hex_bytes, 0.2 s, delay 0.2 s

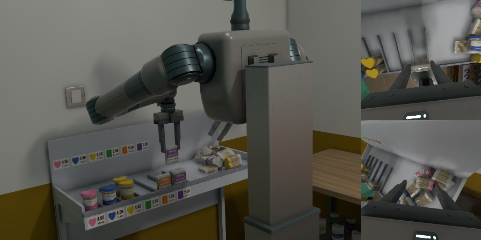R 155 501 2131, -58 80 -14, 48 48 74, 96. L -69 466 1797, 1 100 0, 81 0 59, 66. Base. Camera 630, -1 19 98, 100 5 0

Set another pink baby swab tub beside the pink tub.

7BA8568997FA80C81D3F58087F38D480B7D6805810800800800
